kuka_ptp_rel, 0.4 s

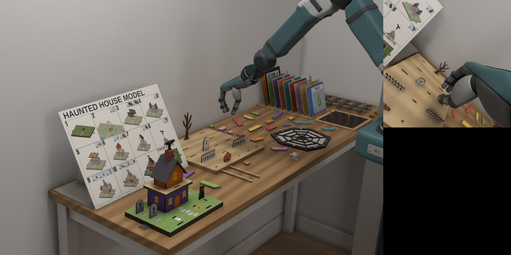R joints 91 34 105 1 -4, 59 -603 970, -4 -5 -100, 3 -100 5, 16, tips 15 31 124, 21 62 126, 4 62 125. Torso joints 674. Base. Camera 1639 520 1620, -73 -59 -35, -64 77 3

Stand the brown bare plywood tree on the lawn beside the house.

PTP_REL {A1 -0.99, A2 12.49, A3 -23.65, A4 11.26, A5 -0.15}
GRIP(15.7)
